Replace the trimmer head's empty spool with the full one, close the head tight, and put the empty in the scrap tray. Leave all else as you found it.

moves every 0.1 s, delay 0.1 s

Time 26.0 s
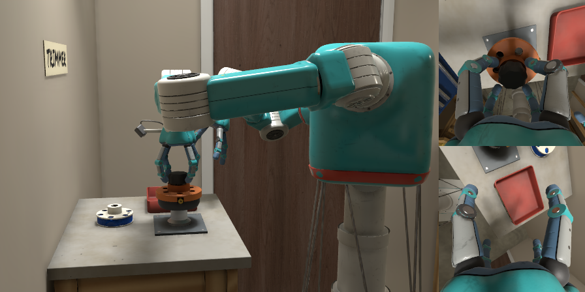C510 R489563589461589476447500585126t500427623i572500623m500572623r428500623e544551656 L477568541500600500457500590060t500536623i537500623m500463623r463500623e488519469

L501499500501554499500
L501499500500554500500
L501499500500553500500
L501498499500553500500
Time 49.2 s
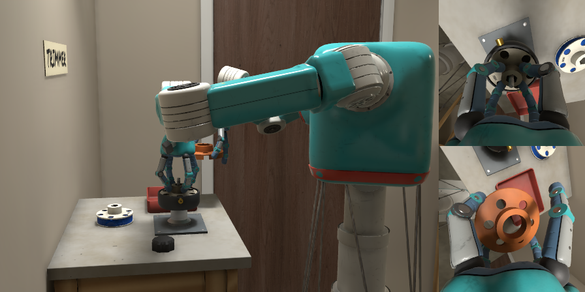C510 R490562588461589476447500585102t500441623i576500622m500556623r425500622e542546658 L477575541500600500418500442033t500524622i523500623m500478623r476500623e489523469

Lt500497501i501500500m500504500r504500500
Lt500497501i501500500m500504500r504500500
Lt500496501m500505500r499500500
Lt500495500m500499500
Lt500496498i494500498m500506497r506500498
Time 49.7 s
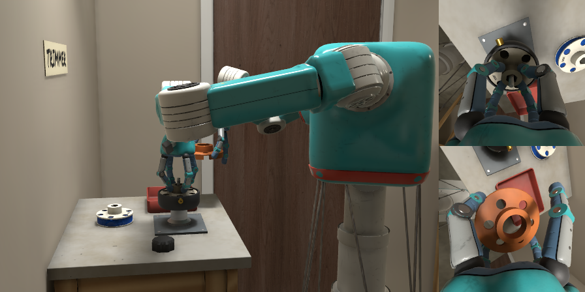C510 R490562588461589476447500585102t500441623i576500622m500556623r425500622e542546658 L477575541500600500418500442027t500520624i524500623m500480624r478500623e489523469

Lt500491495i485500494m500514493r515500494
Lt500493496i487500495m500514494r513500495
Lt500492496i487500495m500515493r513500495
Lt500490495i485500493m500517491r515500493
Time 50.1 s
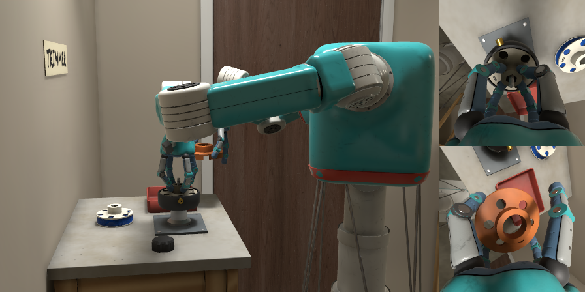C510 R490562588461589476447500585102t500441623i576500622m500556623r425500622e542546658 L477575541500600500418500442025t500519623i522500623m500481623r480500623e489523469

Lt500489495i484500493m500518491r516500493
hold
hold
L501490500
L501481500
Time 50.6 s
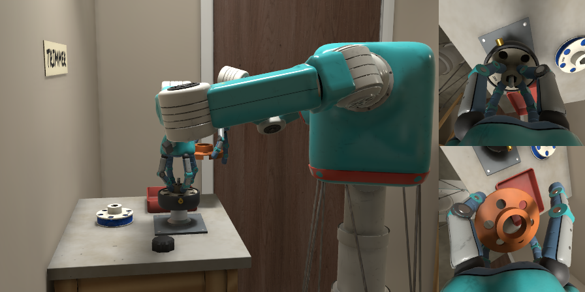C510 R490562588461589476447500585102t500441623i576500622m500556623r425500622e542546658 L477575541500600500418500442024t500519623i521500622m500481623r480500622e489523469

L501473500
L500466499
L496458496500501500500
L490456491
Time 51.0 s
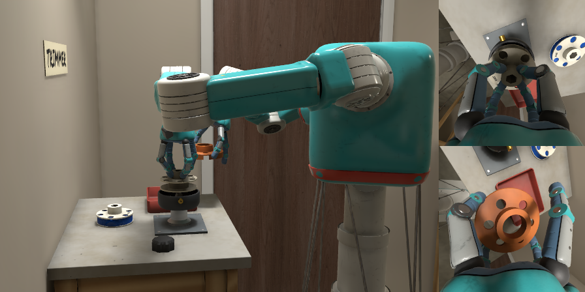C510 R490562588461589476447500585102t500441623i576500622m500556623r425500622e542546658 L476560540500600500418500443024t500519623i521500622m500481623r480500622e488515469

L477471481
L466491472
L460503468
L459508468
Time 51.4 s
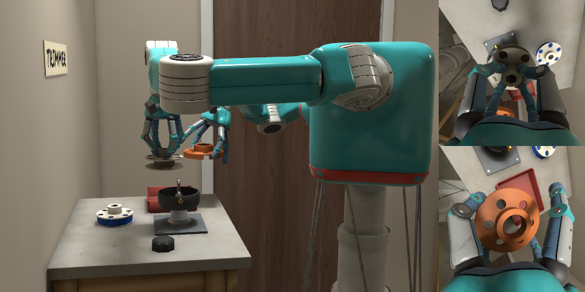C510 R490562588461589476447500585102t500441623i576500622m500556623r425500622e542546658 L463553530500600500418500443024t500519623i521500622m500481623r480500622e489511463

L462515470
L467524473i484499493r516499492
L478536481i484499493r516499492
L488545490i483499493m500519491r517499492
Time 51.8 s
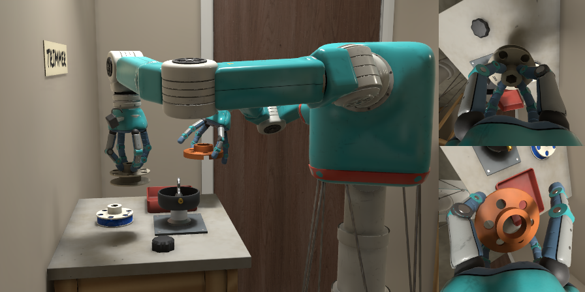C510 R490562588461589476447500585102t500441623i576500622m500556623r425500622e542546658 L448565518500600500418500443024t500519623i521500622m500481623r480500622e491515460

L496549496i485499493m501518491r516499493
L500547499i485499493r516499493
L501536500i485498493r516498493
L501525500501500500500i485498493m501518491r516498492
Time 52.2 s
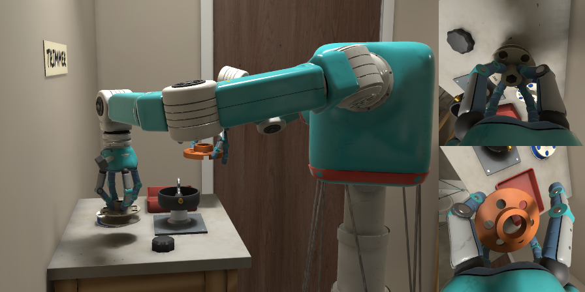C510 R490562588461589476447500585102t500441623i576500622m500556623r425500622e542546658 L447585517500600499418500443024t500519623i521500622m500481623r480500622e492525461

L501515500i485498493m501518491r516498492
L501509500i485498493m501518491r516498492
Li485498494r516498493
Li485498493m501518491r516498493
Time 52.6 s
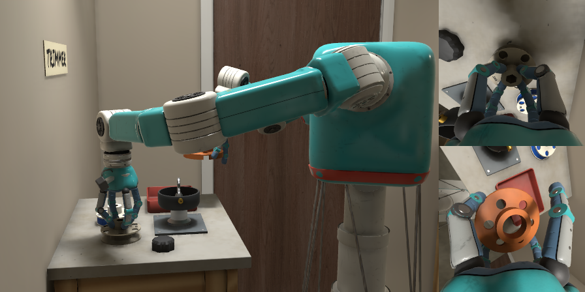C510 R490562588461589476447500585102t500441623i576500622m500556623r425500622e542546658 L447590517500600500418500443024t500519623i521500622m500481623r481500622e492527461

Lt500488494i482498492m501520490r518498491
Lt500486493i480498490m501522488r520498489
L501498500t500485492i478498489m501524486r522498488
Li478498489m501524486r522498488
Li478498489m501524486r522498488
Li478498489m501524486r522498488
L501499500t500487493i481498491m501521489r519498490
L501500499500499500500t500494498i492499497m500509496r508499497
Lt500501500i501500500m500499500r499500500
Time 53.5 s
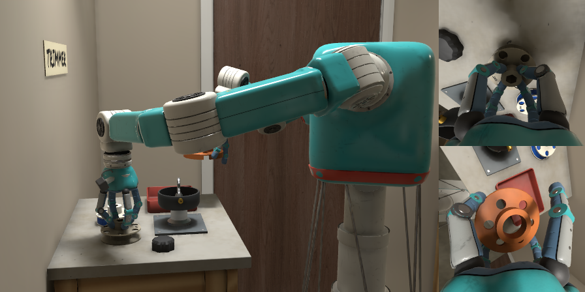C510 R490562588461589476447500585102t500441623i576500622m500556623r425500622e542546658 L447590517500600500418500443024t500519622i521500622m500481623r481500622e492527461

Lt500502500i502500500m500498500r498500500
Lt500503500i503500500m500497500r497500500
L501492500t500504500i504500500m500497500r497500500
L501481501t500511500i511500500m500488500r489500500
